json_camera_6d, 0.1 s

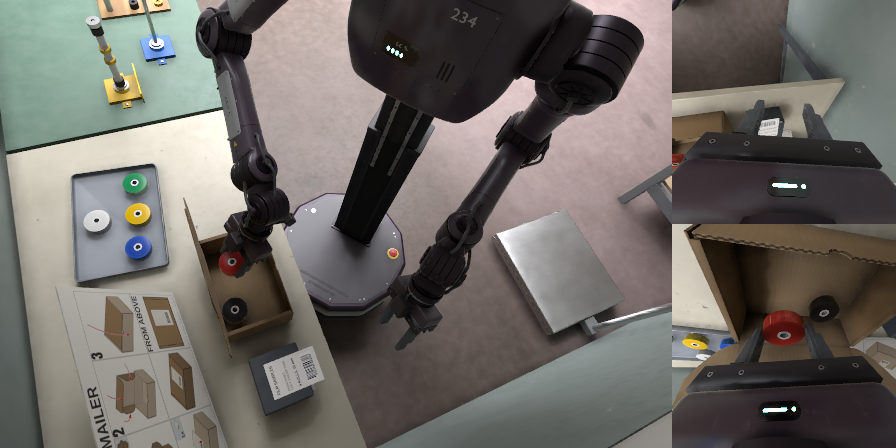R -237 85 967, -50 57 65, 56 79 -27, 58. L 121 227 883, -35 73 59, 43 68 -60, 56. Base. Camera 1819, 15 -42 -90
{"right": {"position": [-0.237, 0.085, 0.967], "rotation": [0.667, -0.229, 0.709, 0.556, 0.787, -0.269], "gripper": 0.058}, "left": {"position": [0.121, 0.227, 0.883], "rotation": [0.835, -0.042, 0.549, 0.426, 0.681, -0.595], "gripper": 0.056}, "base": [0.000, 0.000, 0.000]}

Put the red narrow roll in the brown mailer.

{"right": {"position": [-0.256, 0.111, 0.994], "rotation": [0.667, -0.229, 0.709, 0.557, 0.785, -0.271], "gripper": 0.045}, "left": {"position": [0.121, 0.227, 0.883], "rotation": [0.835, -0.043, 0.548, 0.426, 0.681, -0.596], "gripper": 0.056}, "base": [0.000, 0.000, 0.000]}
